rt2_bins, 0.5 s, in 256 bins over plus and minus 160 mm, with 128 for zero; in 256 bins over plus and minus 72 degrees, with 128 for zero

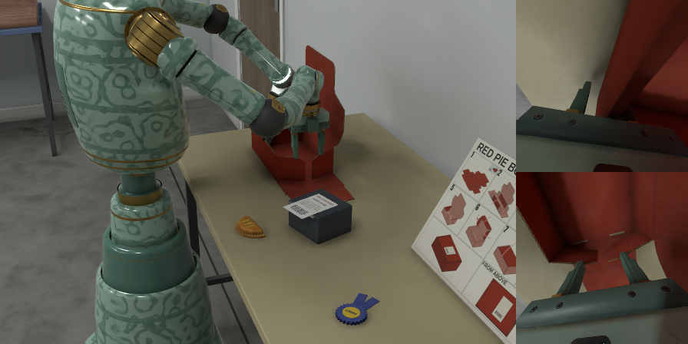R 472 -90 871, 2 0 -100, 100 -2 2, 65. L 435 195 805, -32 1 -95, -1 -100 -1, 39. Base. Camera -168 -1720 1638, 26 87 -43, 95 -30 -2

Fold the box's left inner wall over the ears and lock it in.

0 127 143 142 128 128 121 119 127 127 126 128 128 128 163 128 128 128
